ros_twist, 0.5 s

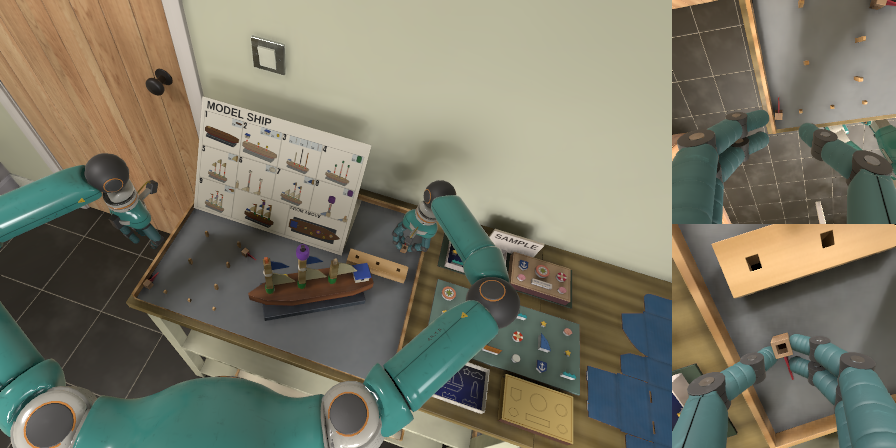R 567 -430 849, 1 12 -99, 55 83 11, 9, tips 0 -14 145, 12 12 147, -12 11 146. L 487 218 985, 0 0 -100, -51 -86 0, 27, tips 0 22 145, 12 -22 146, -12 -22 147. Base. Camera -24 -143 1839, 55 -8 -83, -2 -100 8

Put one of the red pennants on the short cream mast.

right_twist: {linear: {x: 0.037, y: 0.042, z: 0.005}, angular: {x: 0.20, y: -0.38, z: 0.50}}
right_gripper: {position: 0.000}
right_thumb: {thumb_x: 0.000, thumb_y: 0.000, thumb_z: 0.000}
right_index: {index_x: 0.000, index_y: 0.000, index_z: 0.000}
right_middle: {middle_x: 0.000, middle_y: 0.000, middle_z: 0.000}
left_twist: {linear: {x: 0.000, y: 0.000, z: 0.000}, angular: {x: 0.00, y: 0.00, z: 0.00}}
left_gripper: {position: 0.027}
left_thumb: {thumb_x: 0.000, thumb_y: 0.000, thumb_z: 0.000}
left_index: {index_x: 0.000, index_y: 0.000, index_z: 0.000}
left_middle: {middle_x: 0.000, middle_y: 0.000, middle_z: 0.000}
cmd_vel: {linear: {x: 0.000, y: 0.000}, angular: {z: 0.000}}
